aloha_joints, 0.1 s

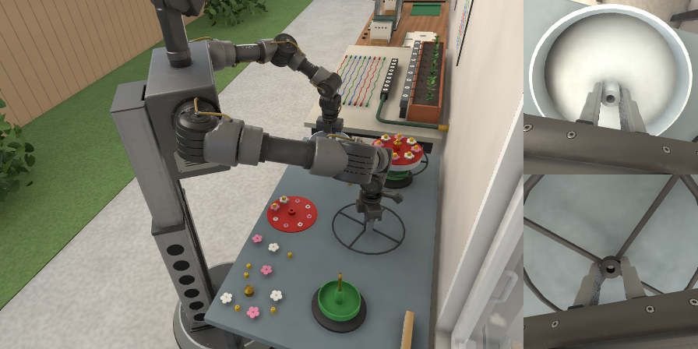R joints 78 19 -116 72 -58 -2 -27, 563 -208 843, 0 0 -100, -14 -99 0, 27. L joints 82 25 -123 65 -53 7 13, 592 304 852, 0 0 -100, 84 -54 0, 23. Torso joints 856. Base. Camera 138 -1029 1805, 8 78 -62, 98 -17 -10
[1.423, 0.429, -2.147, 1.141, -0.932, 0.120, 0.220, 0.21, 1.367, 0.326, -2.033, 1.249, -1.011, -0.027, -0.467, 0.25, 0.856, 0.000, 0.000, 0.000]

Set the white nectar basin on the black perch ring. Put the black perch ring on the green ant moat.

[1.510, 0.419, -2.097, 1.254, -1.032, 0.108, 0.308, 0.00, 1.460, 0.454, -2.009, 1.491, -1.077, -0.062, -0.440, 0.00, 0.856, 0.000, 0.000, 0.000]
